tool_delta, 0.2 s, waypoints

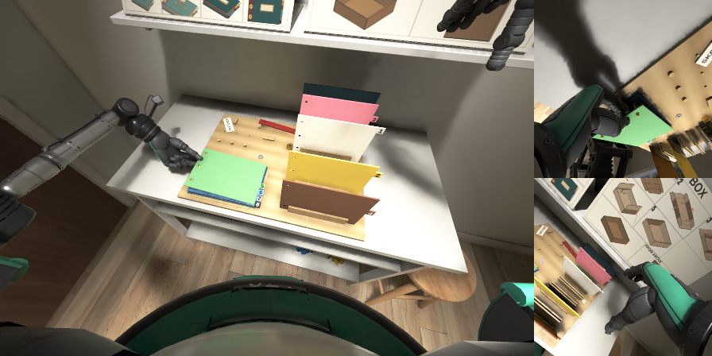R 278 113 303, 0 100 0, 2 0 100, 96, tips 15 -12 123, 21 106 124, 4 106 125, -13 107 122, -28 104 102. L -214 472 386, 93 26 -27, 25 -97 -5, 0, tips 15 -41 123, 24 -52 125, 6 -53 125, -10 -43 56, -22 -42 51. Base. Head 1 52. Camera 525, 0 83 55, 100 0 0

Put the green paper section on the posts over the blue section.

R501500500500500500500 L500493503533501498500t508456469i493525485m498524484r500500500l501500500 B500500501 E500500
